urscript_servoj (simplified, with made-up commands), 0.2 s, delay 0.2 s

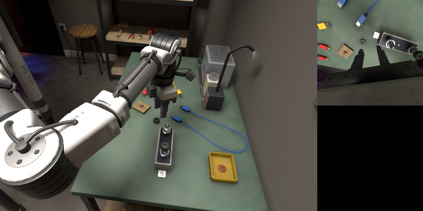R joints 30 88 -83 113 91 -97 -141, 648 200 957, 0 0 -100, 69 -72 0, 38. Torso joints 661. Base. Camera 782 -235 1408, -22 69 -69, 94 35 4
servoj([0.5262, 1.5341, -1.4443, 1.9754, 1.5853, -1.6989, -2.4616])
rq_move(168)
set_torso([0.661])
set_base([0.000, 0.000, 0.0000])

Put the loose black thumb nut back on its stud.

servoj([0.4814, 1.4685, -1.5566, 2.0017, 1.4824, -1.6208, -2.3923])
set_torso([0.659])
set_base([0.000, 0.000, -0.0001])
